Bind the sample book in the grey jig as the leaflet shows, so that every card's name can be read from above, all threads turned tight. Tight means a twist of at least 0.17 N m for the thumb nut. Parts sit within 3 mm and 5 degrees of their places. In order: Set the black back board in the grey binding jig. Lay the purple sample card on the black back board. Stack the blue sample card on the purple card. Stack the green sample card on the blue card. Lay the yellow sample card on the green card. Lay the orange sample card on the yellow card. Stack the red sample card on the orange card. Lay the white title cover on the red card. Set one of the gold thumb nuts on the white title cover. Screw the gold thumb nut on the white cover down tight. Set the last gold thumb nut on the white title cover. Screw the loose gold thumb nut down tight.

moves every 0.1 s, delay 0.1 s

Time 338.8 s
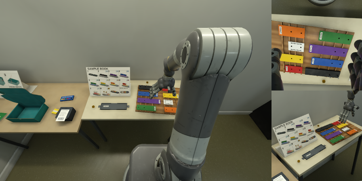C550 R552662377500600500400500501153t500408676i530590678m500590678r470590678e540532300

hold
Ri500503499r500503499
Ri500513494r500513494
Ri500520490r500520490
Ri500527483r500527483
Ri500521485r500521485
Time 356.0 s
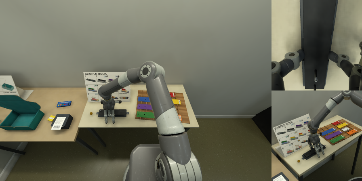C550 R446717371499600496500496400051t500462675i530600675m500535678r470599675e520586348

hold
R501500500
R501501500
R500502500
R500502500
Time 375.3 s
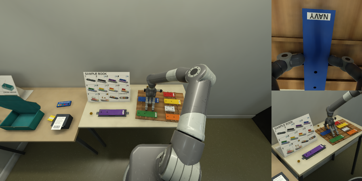C550 R536721406500600499490499401047t500463658i530623658m500533660r470624657e577588343

Rt500505500i500492506r500493506
R501500500499500500500t500505499i500493505m500492498r500492506
R500500500497500500500t500506497i500495503r500492506
R500498501496500501500i500497502r500492506
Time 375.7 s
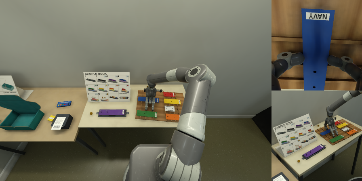C550 R536720406500600499490499401046t500463661i530612667m500532660r470617663e577588343

R500496501496500501500r500492505
R501490501497500500500i500502499r500492505
R499484500i500503498r500492505
R495478498r500492505e502488495
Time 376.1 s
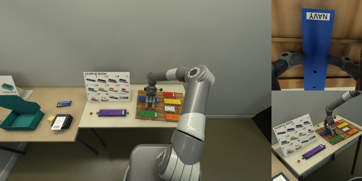C550 R536718406499600493490493401046t500463660i530605672m500532660r470607670e577590343

R489473493r500493504
R479477486
R465488479500499500500
R457498476
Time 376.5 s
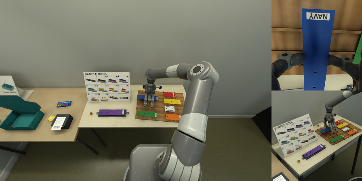C550 R531708403499600493490493401046t500463660i530606672m500532661r470599675e576582341

R455500476500499500500
R454500477500499500500
R453500477500498500500
R452500480501498500500e474496505
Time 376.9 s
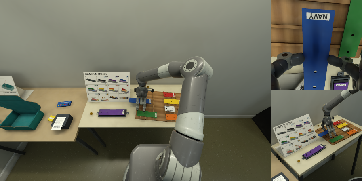C550 R511708393500600494491494401046t500463660i530605672m500532661r470598675e566577342

R452500482501498500500
R452500482501498501500
R451500484502498501500
R451500485502498500500
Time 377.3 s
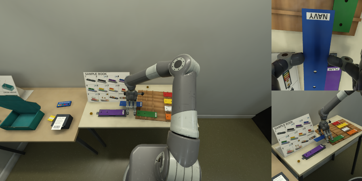C550 R490708384500600495494495400046t500463660i530605672m500532661r470598675e553576344

R451500486501498500500
R451501485501498500500e466506503
R451503485502498501500e466508502
R454505485e466508501
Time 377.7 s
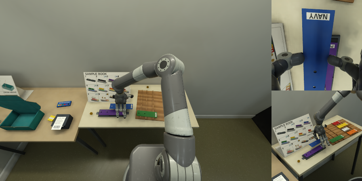C550 R468708378501600497497497400046t500463660i530605672m500532661r470598675e537577346

R458504486501499500500e468508500
R466503488
R475502491500499501500
R485500494
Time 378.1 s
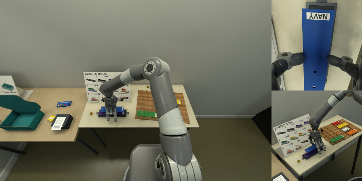C550 R450710372501600499499499400046t500463660i530605672m500532661r470598675e523580346

hold
hold
R500500500t500506497i500502498m500492498r500498500
hold
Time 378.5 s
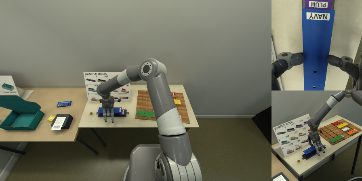C550 R446710371500600499499499400046t500463660i530605672m500532661r470598675e521581346

R500502500r500498501
R500504500501500500500
R500506500
R500506499
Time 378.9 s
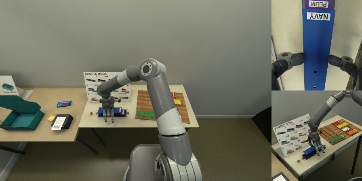C550 R446711371500600499499499400046t500464660i530602674m500533661r470596676e520581346

R501508500
R501512500
R500515500
R500514500
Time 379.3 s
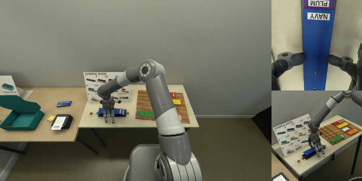C550 R446715371500600500499500400046t500464660i530602674m500533661r470595676e519584347

R500511500
hold
hold
hold
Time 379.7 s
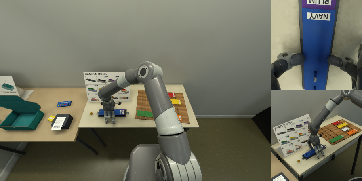C550 R446720371500600499499499400046t500464660i530601674m500533661r470595676e518587348

Rt500504498i500505497m500493498
Rt500501499i500502499m500498499
Rt500499501i500501500m500501501
Rt500499502i500499500m500502503
hold
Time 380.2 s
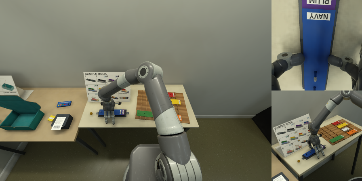C550 R446720371500600500499500400046t500463659i530603674m500533661r470595676e518587348

Ri500497502
R500499500t500499501i500501500r500505497
R500492500i500502499
R502483500i500506496r500506497
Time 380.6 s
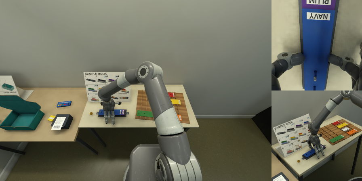C550 R446719371500600500499500400049t500463661i530601675m500535664r470596676e518586348

R509475500t500499500i500509494m500501500r500514492
R519473498t500499500i500515490m500502500r500516490
R533482497499501499500i500512491r500516489
R546493497t500499501i500515488r500513490e534483496
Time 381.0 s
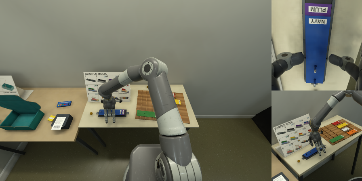C550 R450710370499600500499500400051t500462662i530608671m500536664r470610668e523578345

R552500497500502500500m500501500r500509493e538486496
R553500496500502500500
R552500495499502500500i500508493r500502498
R551500496i500507494
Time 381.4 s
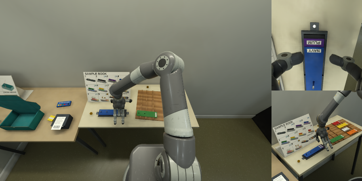C550 R471708369500600500497500400053t500461663i530617663m500537664r470624658e538570342

R551500497499502499500r500501499
R552500497500502499500
R551501496500502500500i500504496e534491488
R551501496500502500500i500503497e535493488
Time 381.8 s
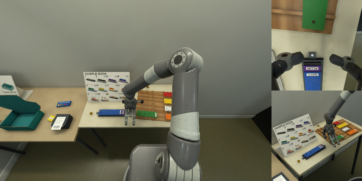C550 R494708367500600500494500400053t500461663i530622659m500537664r470625657e552564338

R552503496499502500500
R551504496i500504496
R546504497500501500500
R541504497500502499500
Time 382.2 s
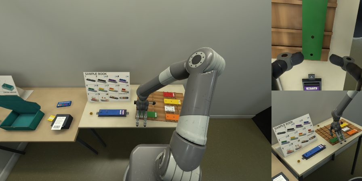C550 R516709365499600499492499400053t500461663i530622659m500537664r470625657e567562332

R531503497
R521501498
R512500499
R504500500500500500500
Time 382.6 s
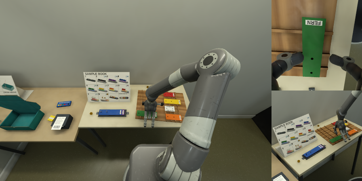C550 R531710364500600499490499400053t500461663i530622659m500537664r470625657e574561327

hold
hold
R501508505500501500500e503508506
R503515509500502500500e503515511
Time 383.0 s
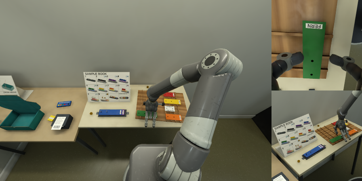C550 R532710364500600499490499400053t500461663i530622659m500537664r470625657e575561327

R502517506e500514511
R500515502
R499512500
R500510500
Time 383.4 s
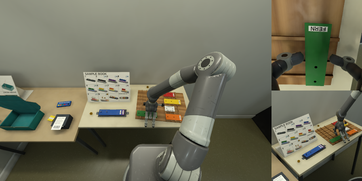C550 R532717366500600499489499401053t500461663i530622659m500537664r470625657e576567332

R500507500
R500505500
hold
hold
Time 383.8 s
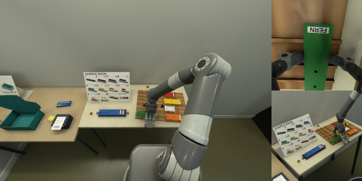C550 R532721366500600499489499401053t500461663i530622659m500537664r470625657e575569334

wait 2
Rt500505495i500502498m500495496
hold
Rm500496497
Ri500503497m500497499
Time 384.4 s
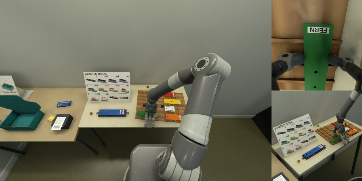C550 R532721366500600499489499401046t500465659i530621660m500533661r470625657e575569334

Rt500497503m500497499
Rt500499503i500502498m500494497r500496503
Rt500503502i500498502m500491497r500493506
Rt500505500i500494505r500493506
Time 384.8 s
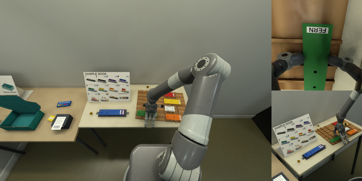C550 R532721366500600499489499401046t500462660i530620661m500532660r470624658e575569334

Rt500506497i500492506m500492498r500492506
R500500500i500492506r500492506
R500498500i500494504r500492506
R500494500i500495503r500492505
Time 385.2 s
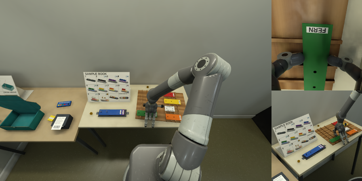C550 R532721366500600500489500401046t500463660i530612667m500532660r470614665e575569334

R500489499i500496502r500492505
R500484499i500495503r500492505
R495479500i500494503r500492505
R487474501i500494503r500494503
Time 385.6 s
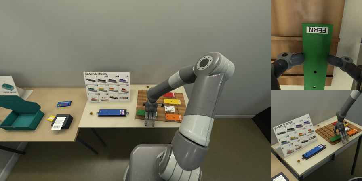C550 R532716366500600500489500401046t500463660i530606671m500532661r470605672e575565331

R474477502
R459489502500499500500i500495502e479499508
R450498503500498500500i500495502r500497501
R448501503499498500500i500495502
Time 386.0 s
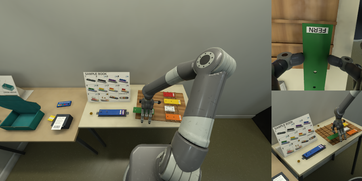C550 R521707367500600500489500401046t500463660i530600674m500532661r470598675e570561330

R448500502500498500500
R448499501500497500500
R448499502
R449500503500498501500e470513513
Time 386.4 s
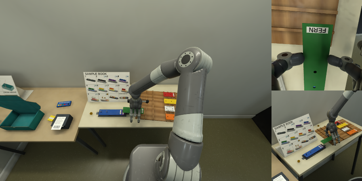C550 R498708368500600499493499400046t500463660i530595676m500532661r470596676e555564337

R449500503501497501500e470514512
R448501502501497500500e467514511
R448502502500498500500
R449504503500498500500
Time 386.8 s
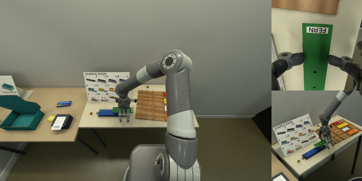C550 R475708369500600499496499400046t500463660i530595676m500532661r470596676e541570342

R452505502
R456504502501498501500
R464503502
R474501501
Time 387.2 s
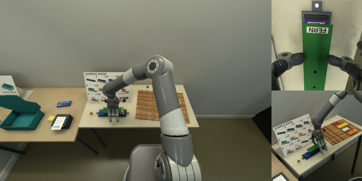C550 R454710370500600499499499400046t500463660i530595676m500532661r470596676e526578345

R484500500
R493500500
hold
hold
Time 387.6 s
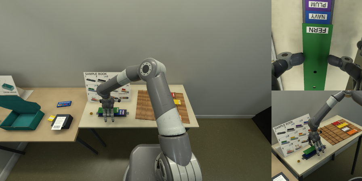C550 R446710371500600499499499400046t500463660i530595676m500532661r470596676e520581346

hold
hold
R500502500
R500505500
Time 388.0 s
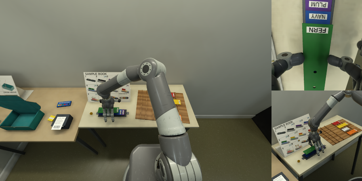C550 R446711371500600500500500400046t500463660i530595676m500532661r470596676e520581346

R500507500
R500507500
R501509500t500506497m500492498r500499501
R501512500
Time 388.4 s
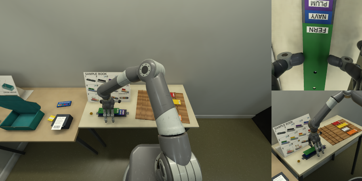C550 R446714371500600500499500400046t500463660i530595676m500532661r470596676e519582346

R500513500
R500512500
R500507499
hold
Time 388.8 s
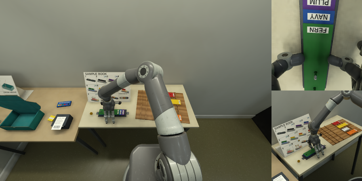C550 R446719371500600499499499400046t500464659i530595676m500533661r470595677e518586347

R500500500
hold
Rt500504498m500493498
Rt500501499m500498499
Rt500499501m500501500
Rt500498504m500502500
Rt500497505m500504501
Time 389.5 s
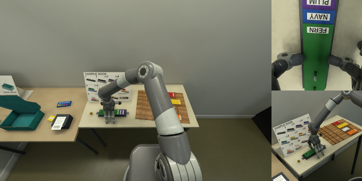C550 R446719371500600500499500400047t500463660i530595676m500533661r470595677e518586347

Rt500499501i500511494m500505504r500511494
hold
Ri500514492r500515491
R500498500i500516490r500516490
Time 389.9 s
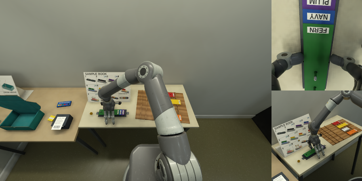C550 R446719371500600500499500400054t500461662i530604671m500538665r470604672e518586347

R500490500t500499500i500515490m500499500r500515490
R502481500i500512491r500511491e508491498
R512476502r500506494
R525476505i500504496r500504496
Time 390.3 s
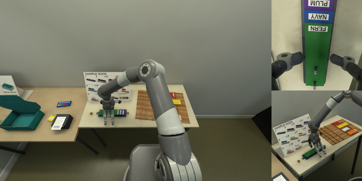C550 R447713371500600500500500400054t500461662i530621660m500538665r470621660e519583347

R539485508
R550495510499501499500i500502499r500502499
R554500511
R554500511500501500500
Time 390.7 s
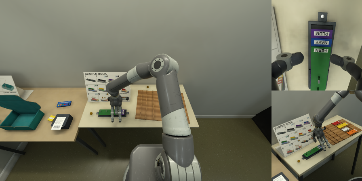C550 R465708374500600500499500400054t500461662i530625656m500538665r470625657e532575345

R554500511500501500500e540493496
R555500511e540496495
R555500511499501500500e538496493
R553500510500502500500e536496492
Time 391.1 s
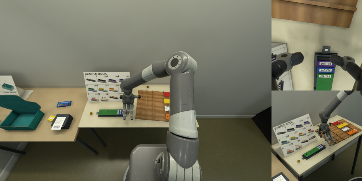C550 R489708379500600500498500400054t500461662i530625657m500538665r470625657e549572343

R553500510
R554500510
R554500511499501499500
R554500511499502499500
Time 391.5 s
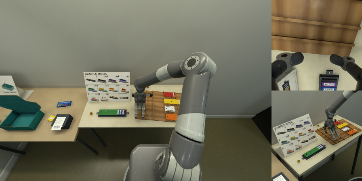C550 R513708384500600500496500400054t500461662i530625657m500538665r470625657e565570338

R553500511500502500500e534503487
R554500511e534504486
R554500511500501500500e531505486
R553500511e528505487
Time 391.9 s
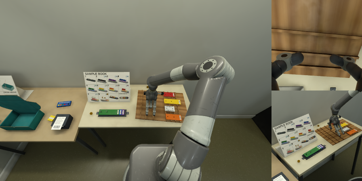C550 R536708388500600499494499400054t500461662i530625657m500538665r470625657e580571333

R554500511500501499500e527506487
R554500510500502499500e527508486
R554501510e524509487
R553501511500501500500e522510488
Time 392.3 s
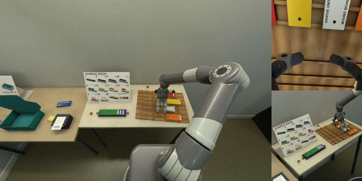C550 R560708393500600499492499400054t500461662i530625657m500538665r470625657e592574327

R553502511500501500500e522512489
R553504510e521515490
R550504510501501499500e518515492
R544504509
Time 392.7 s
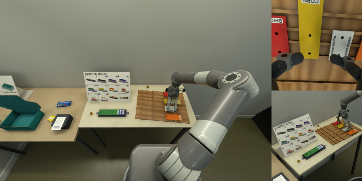C550 R584709397500600499491499400054t500461662i530625657m500538665r470625657e602580322

R533503507
R524501505500501500500
R512500502
hold
